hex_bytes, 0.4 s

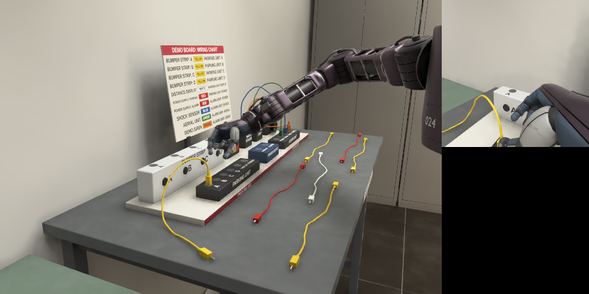R -8 267 935, -32 72 -62, -95 -21 25, 15, tips 13 20 104, 13 59 105, 5 36 62, -8 33 55, -18 33 50. Base. Camera 396, 0 26 97, 100 1 0

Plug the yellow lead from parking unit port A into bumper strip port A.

8E772383383F68E581CE1800800800800800800800800800800800800800800800800800800
